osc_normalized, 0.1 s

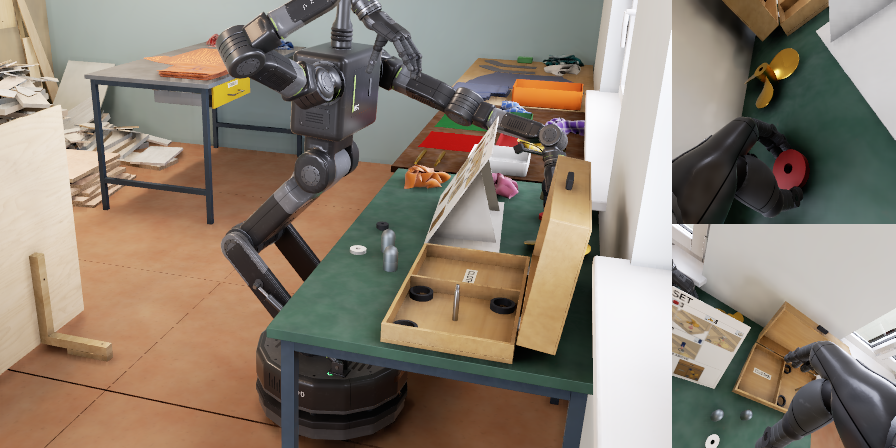R 322 -394 1258, 0 0 -100, 100 0 0, 96, tips 15 -12 123, 21 106 124, 4 106 125, -13 107 122, -28 104 102. L 657 33 817, 0 1 -100, -42 91 1, 45, tips 15 -16 124, 24 -77 125, 6 -76 125, -9 -40 58, -21 -40 53. Base. Camera 947 -2066 1556, -39 85 -36, 91 42 2

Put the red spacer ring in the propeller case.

[0.002, 0.001, 0.000, 0.000, 0.000, 0.000, -1.00, 0.000, 0.000, 0.000, 0.000, 0.000, 0.000, 0.000, 0.000, 0.000, 0.000, 0.000, 0.000, 0.000, 0.000, 0.000, -0.001, 0.005, 0.097, 0.000, 0.001, -0.006, 0.37, 0.000, 0.000, 0.000, 0.000, 0.000, 0.000, 0.000, 0.000, 0.000, 0.000, 0.000, 0.000, 0.000, 0.000, 0.000, 0.000, 0.000, 0.000]
